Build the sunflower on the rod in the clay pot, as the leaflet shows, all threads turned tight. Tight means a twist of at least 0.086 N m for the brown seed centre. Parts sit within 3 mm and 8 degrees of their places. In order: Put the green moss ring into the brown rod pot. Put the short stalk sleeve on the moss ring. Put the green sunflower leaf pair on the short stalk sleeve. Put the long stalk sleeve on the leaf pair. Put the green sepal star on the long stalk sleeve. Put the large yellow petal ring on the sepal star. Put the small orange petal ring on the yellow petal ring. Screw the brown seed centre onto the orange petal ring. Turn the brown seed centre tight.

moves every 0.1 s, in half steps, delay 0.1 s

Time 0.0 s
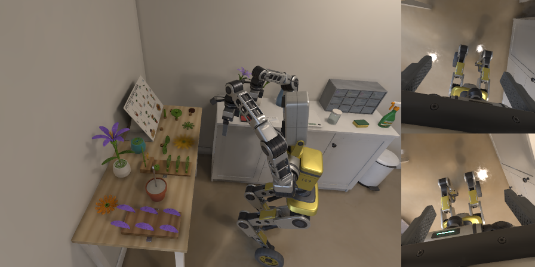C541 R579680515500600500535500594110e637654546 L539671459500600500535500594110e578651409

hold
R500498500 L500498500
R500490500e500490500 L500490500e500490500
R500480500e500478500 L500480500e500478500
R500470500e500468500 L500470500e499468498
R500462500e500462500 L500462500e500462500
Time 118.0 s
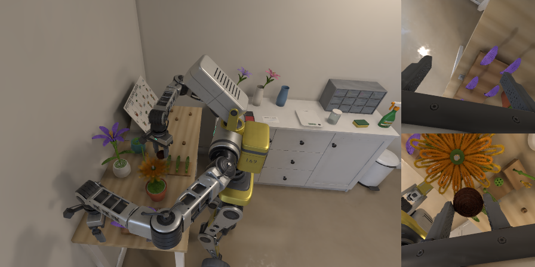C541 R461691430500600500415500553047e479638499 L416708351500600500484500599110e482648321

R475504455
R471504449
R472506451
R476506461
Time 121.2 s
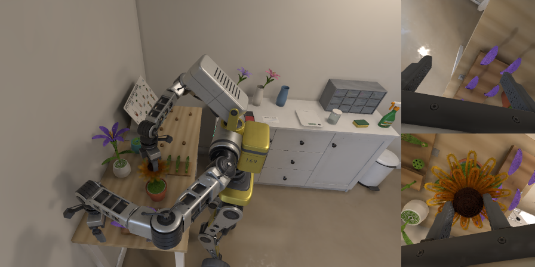C541 R453696416500600499547499412047e486624477 L416708351500600500484500599110e482648321

R500504500502610500500e508492490
R500504500502608500500e501502496
R500504500500608500500e501500498
R500504500500608500500e500500500
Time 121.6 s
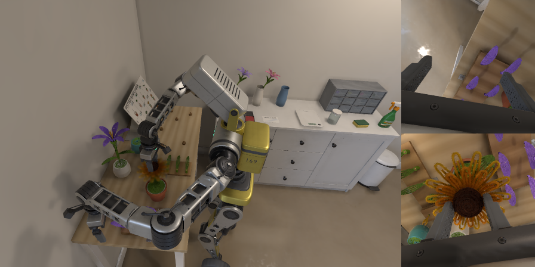C541 R453696415500600500470500405047e487621476 L416708351500600500484500599110e482648321

R500504500500610500500e496504501
R498504500500610498500e498502500
R500504500500608498500
R500504502500608500500e508490490
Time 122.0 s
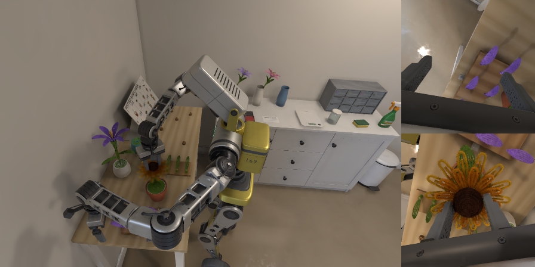C541 R452696415500600499411500454047e487621476 L416708351500600500484500599110e482648321

R500504502500602500500e505494495
R500504502500566500500
hold
hold
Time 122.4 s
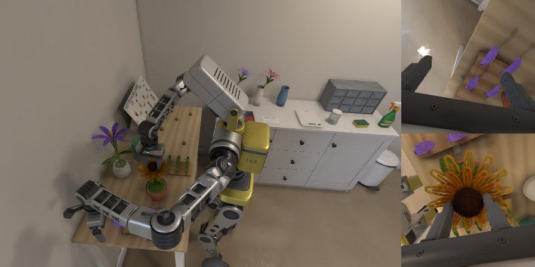C541 R452696415499600499402499519047e489619474 L416708351500600500484500599110e482648321

hold
R500500500500500500500
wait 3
R500500500500500500513
hold
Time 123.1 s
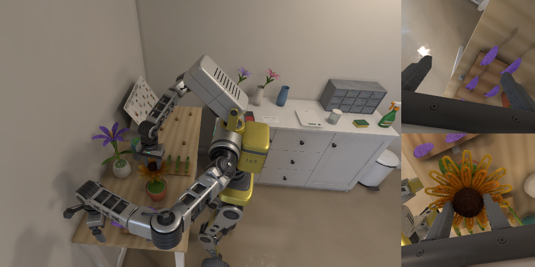C541 R452696415499600499402499521053e489619474 L416708351500600500484500599110e482648321

hold
hold
R500500500500484500500
R500502502502444500500
R500502502502410500500
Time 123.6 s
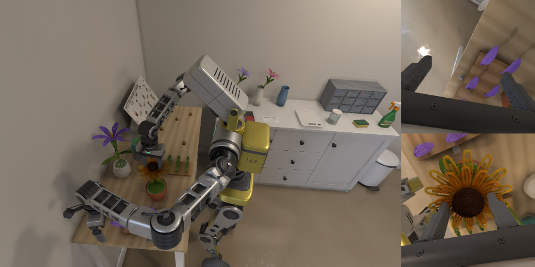C541 R452696415499600499401499516060e489620474 L416708351500600500484500599110e482648321

R500502500500396500500
R500500500500394500500
R500500500500394500500
R500500500500394500500
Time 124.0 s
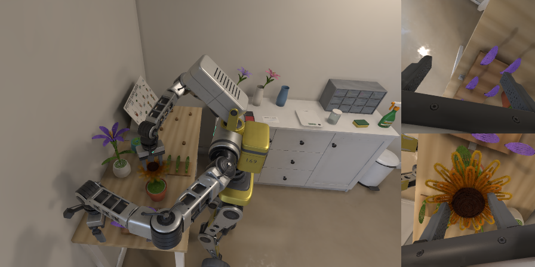C541 R452696415500600500415500448060e485624478 L416708351500600500484500599110e482648321

R500500500500394500500
R500500502500394500500
R500500500500392500500
R500500500500392500500
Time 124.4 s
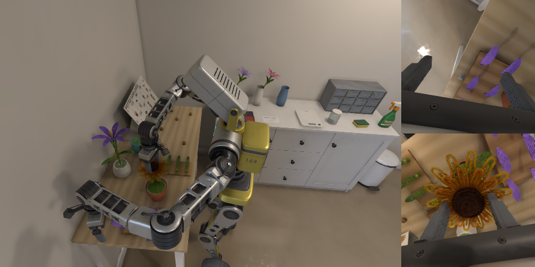C541 R452696416500600500477500403060e482629480 L416708351500600500484500599110e482648321

R500500500500394500500
R500500500500394500500
R500500500500394500500
R500500500500394500500
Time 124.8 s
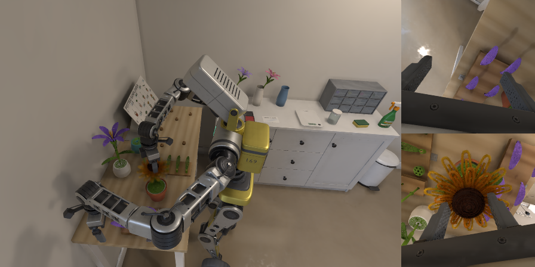C541 R453696416500600500553500415060e480634482 L416708351500600500484500599110e482648321

R500500500500394500500
R500500500500394500500
R500500500500392500500
R498500500500392500500
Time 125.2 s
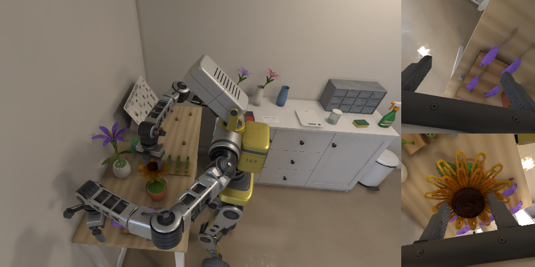C541 R452696416500600500597500477060e479638482 L416708351500600500484500599110e482648321

R500500500500394500500e499506502
R500500500500394500500
R502498500500394500500
R500500500500394500500
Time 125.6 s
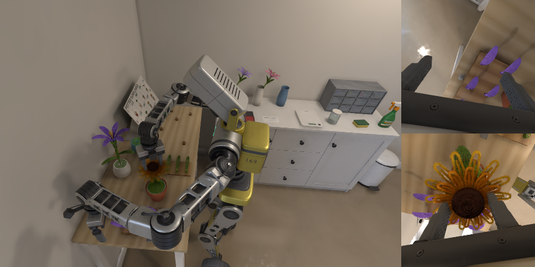C541 R452696416500600500585500553060e478640483 L416708351500600500484500599110e482648321

R500500500500394500500
R500500500500392500500
R500500500500392500500
R500500500500394500500
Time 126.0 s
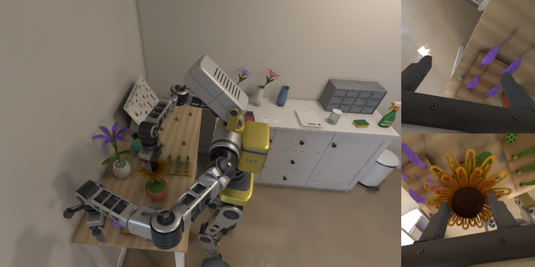C541 R452696416500600500522500597060e477643483 L416708351500600500484500599110e482648321

R500500500500394500500
R500500500500394500500
R500500500500394500500
R500500500500410500500
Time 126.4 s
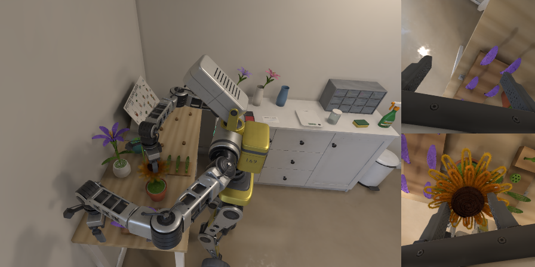C541 R452696416500600500447500585060e477645484 L416708351500600500484500599110e482648321

R500500500500450500500
hold
hold
R500500500500500500486
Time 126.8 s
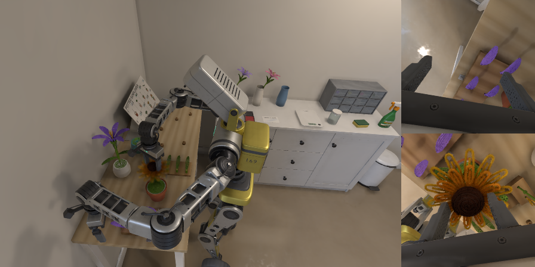C541 R452696416500600500417500556060e476647484 L416708351500600500484500599110e482648321

hold
hold
hold
hold
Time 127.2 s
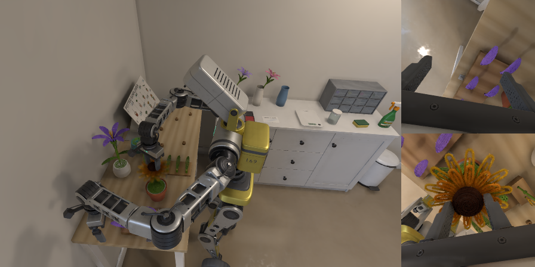C541 R452696416500600500417500556048e476647484 L416708351500600500484500599110e482648321

hold
R500500500500502500500
R500500500500536500500
R500500500500576500500
R500500500502600500500
R500500500502606500500
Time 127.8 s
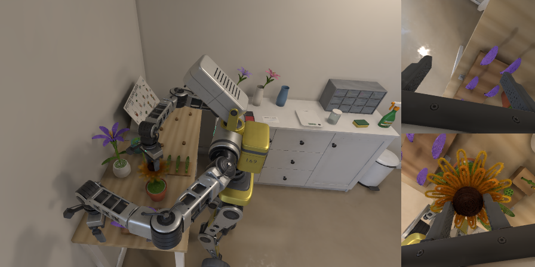C541 R452696416500600500435500576047e477646484 L416708351500600500484500599110e482648321

R500500500500606500500
R500500500500606502500
R498500500500606500500e504482499
R498500500500606500500
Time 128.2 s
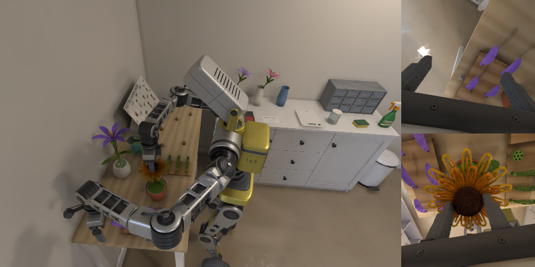C541 R452696416500600500507500600047e477644483 L416708351500600500484500599110e482648321

R500500500500608500500
R500500500500608500500
R500500502500606500500
R500500502500606500500
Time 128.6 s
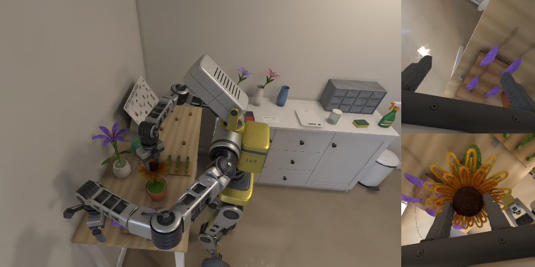C541 R452696415500600500576500565047e478641483 L416708351500600500484500599110e482648321

R500500502500606500500
R500500500502606500500
R500502500502606500500
R500502500500606500500
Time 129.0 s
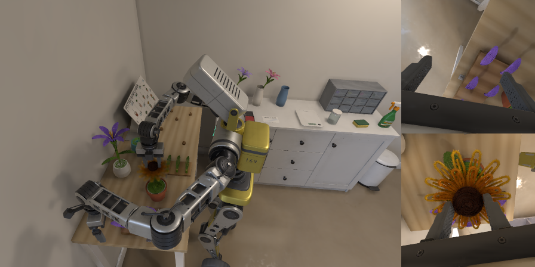C541 R452696416500600500600500493048e479638483 L416708351500600500484500599110e482648321

R500500502500606500500
R500500502500606500500e509478496
R500502500500606500500
R500502500500606500500
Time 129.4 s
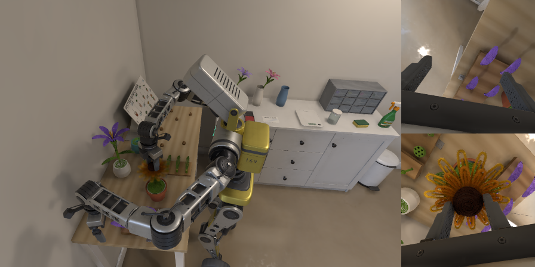C541 R452696416500600500566500425047e480634482 L416708351500600500484500599110e482648321

R500502500500606500500
R502502500500606500500
R502502500500606500500
R502502500500606500500
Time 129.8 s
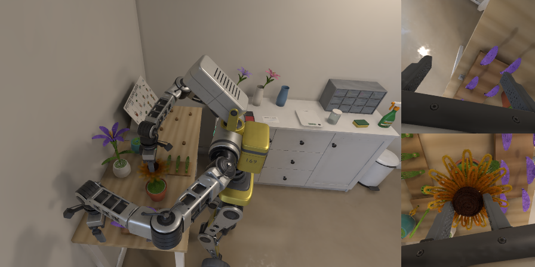C541 R452696416500600500493500400047e482630481 L416708351500600500484500599110e482648321

R500502500500606500500
R500502500500606500500
R500502500500608500500
R500502500500606500500e517474484
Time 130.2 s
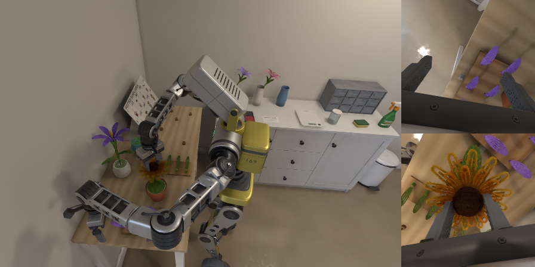C541 R452696416500600500425500434047e484626479 L416708351500600500484500599110e482648321

R500502500500606500500
R500502500500604500500
R500502500500572500500
hold
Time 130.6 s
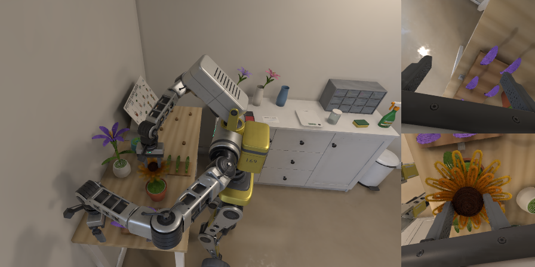C541 R452696416500600500400500506047e488621475 L416708351500600500484500599110e482648321

R500502500500504500500
hold
R500502500500498500512
hold
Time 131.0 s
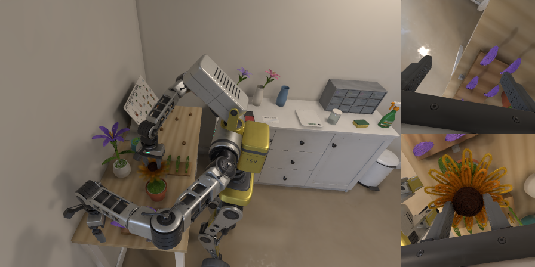C541 R452696416500600500402500520047e488620475 L416708351500600500484500599110e482648321

hold
R500498500500500500500
R500498500500498500500
R500498500500464500500
R500500500500422500500
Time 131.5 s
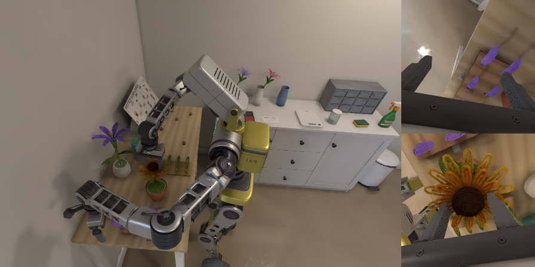C541 R452696416500600500402500519059e488620475 L416708351500600500484500599110e482648321

R498500500500400500500
R500500500500394500500
R500500498500394500500
R500500500500394500500
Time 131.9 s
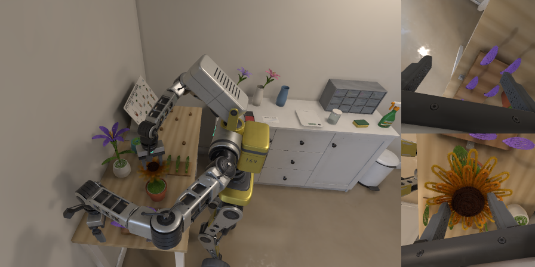C541 R452696416500600500411500455059e485624478 L416708351500600500484500599110e482648321

R500500500500394500500
R500500500500394500500
R500500500500394500500
R500500500500392500500
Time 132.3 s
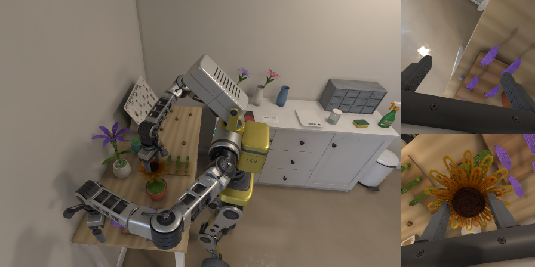C541 R452696416500600500469500405059e482629480 L416708351500600500484500599110e482648321

R500500500500392500500
R500500500500394500500
R500500500500394500500
R500500500500394500500
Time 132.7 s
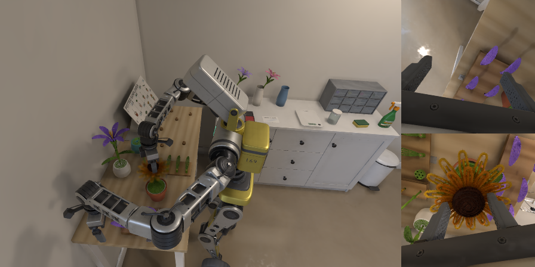C541 R452696416500600500546500411059e480634482 L416708351500600500484500599110e482648321

R500502500500394500500
R500500500500394500500
R500500500500392500500
R500500500500394500500
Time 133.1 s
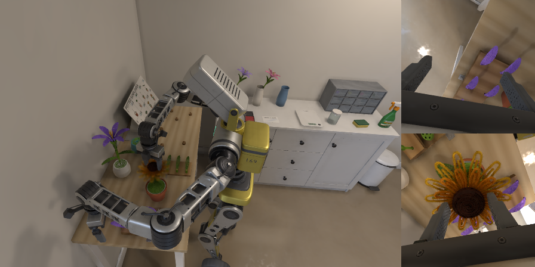C541 R452696416500600500595500469059e479638483 L416708351500600500484500599110e482648321

R502500500500394500500e498506500
R500500500500394500500
R500500500500392500500
R500500500500394500500
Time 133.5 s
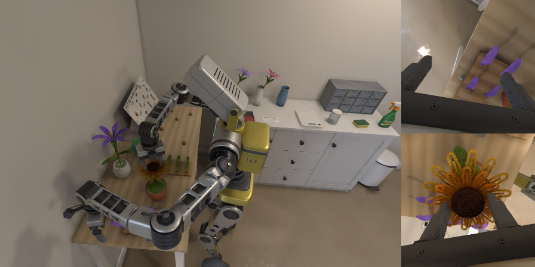C541 R452696416500600500589500546059e478640483 L416708351500600500484500599110e482648321

R500500500500394500500
R500500500500394500500
R500500500500392500500
R500500500500392500500
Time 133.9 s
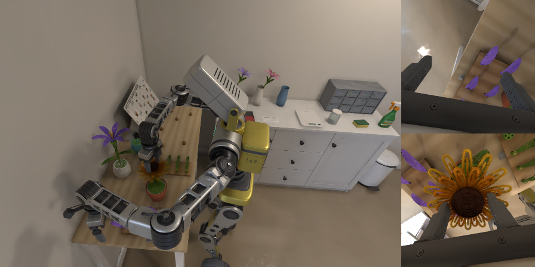C541 R452696416500600500530500595059e477643483 L416708351500600500484500599110e482648321

R500500500500394500500
R500500500500394500500
R500500500500394500500
R500500500500396500500
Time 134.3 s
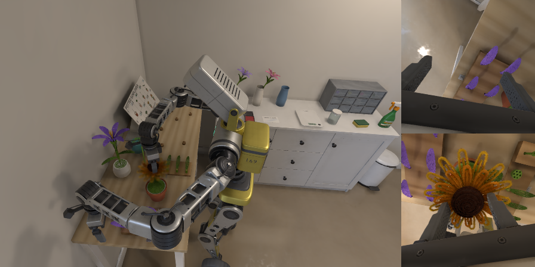C541 R452696416500600500454500589059e477646484 L416708351500600500484500599110e482648321

R500502500500428500500
R500500500500470500500
hold
hold
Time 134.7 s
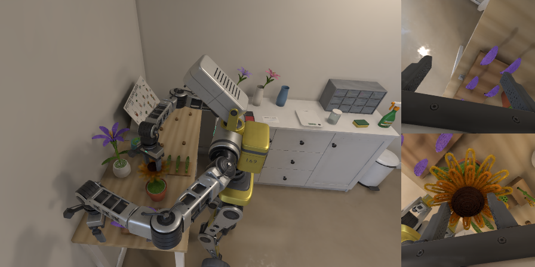C541 R452696416500600500416500554059e476647484 L416708351500600500484500599110e482648321

R500500498500500502487
hold
hold
hold
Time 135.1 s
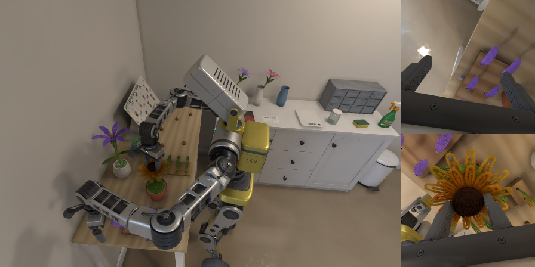C541 R452696415499600500416500554049e476647484 L416708351500600500484500599110e482648321

R500502500500504500500
R500502500500536500500
R500502500500578500500
R500502500500600500500
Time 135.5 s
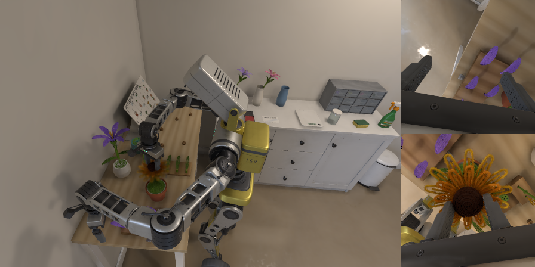C541 R452696416500600500422500562047e476647484 L416708351500600500484500599110e482648321

R500502500500606500500
R500502500500608500500
R500502500500608498500e503484497
R500502500500606498500
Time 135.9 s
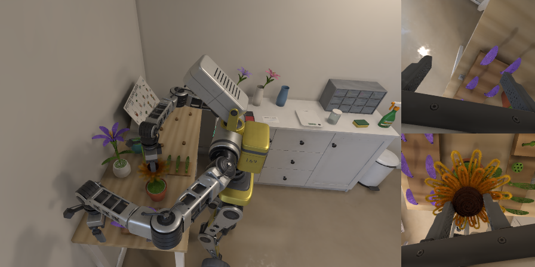C541 R452696416499600500486500599047e477645483 L416708351500600500484500599110e482648321

R500502500500606500500
R500502500500606500500
R500502500500606500500
R500502500500608500500
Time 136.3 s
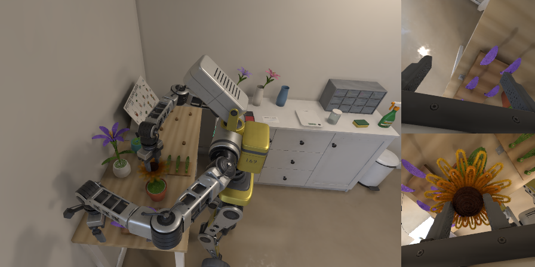C541 R452696415500600500560500580047e478642483 L416708351500600500484500599110e482648321

R500502502500608500500
R500502502500606500500
R500502500500606500500
R500502500500606500500
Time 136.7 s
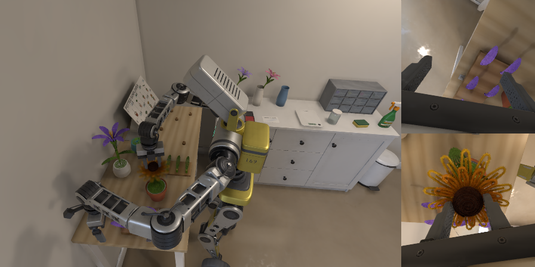C541 R452696416500600500599500513048e478639483 L416708351500600500484500599110e482648321

R500502502500608498500
R500502502500608498500
R500502500500606500500
R500502500502606500500e510476491
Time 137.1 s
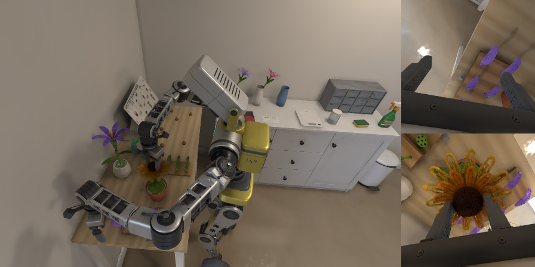C541 R452696416500600499573499431048e480635482 L416708351500600500484500599110e482648321

R500502500502606500500
R500502500500606500500
R500502500500606500500
R500502500500608500500
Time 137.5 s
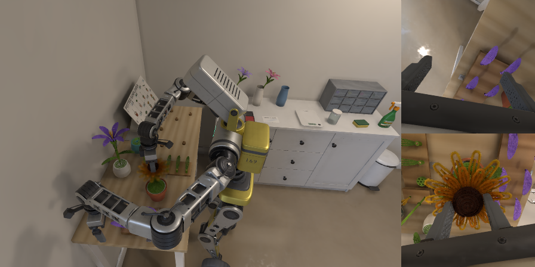C541 R452696416500600500513500401048e481632481 L416708351500600500484500599110e482648321

R500502500500608500500
R500502500500606500500
R500502500500606500500
R500502500500606500500
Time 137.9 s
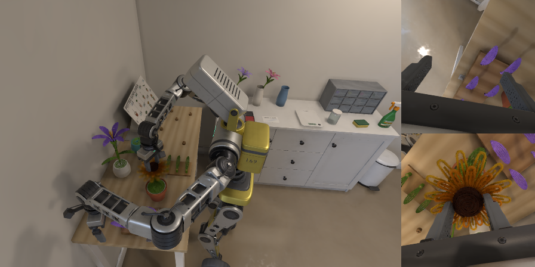C541 R452696416500600500439500421047e483628479 L416708351500600500484500599110e482648321

R500502500500606500500
R500502500500606500500
R500502500500604500500
R500502500500572500500
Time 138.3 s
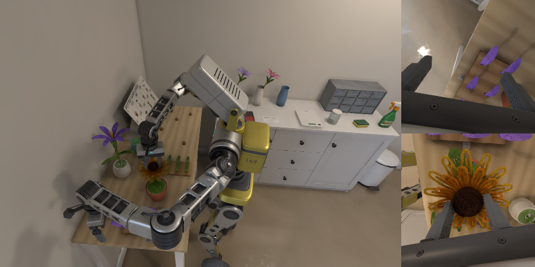C541 R452696416500600500401500487047e486623477 L416708351500600500484500599110e482648321

R500502500500530500500
hold
hold
R500502500500498500512
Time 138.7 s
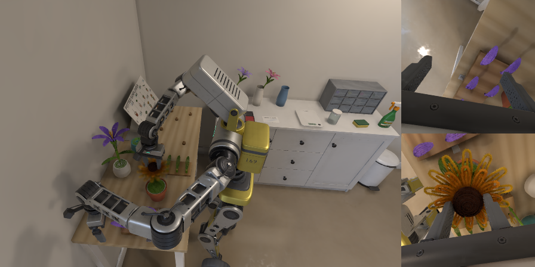C541 R452696416500600500402500520047e488621475 L416708351500600500484500599110e482648321

hold
hold
hold
R500498500500484500500
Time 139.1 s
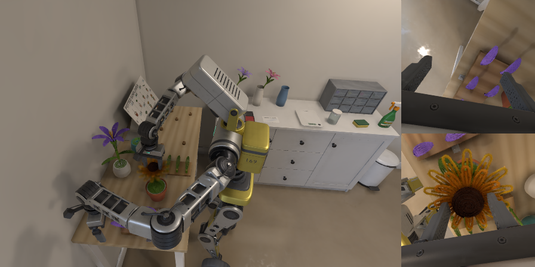C541 R452697416500600500402500520059e488621475 L416708351500600500484500599110e482648321

R500498500500444500500
R500500500500408500500
R500500500500394500500
R500500500500392500500
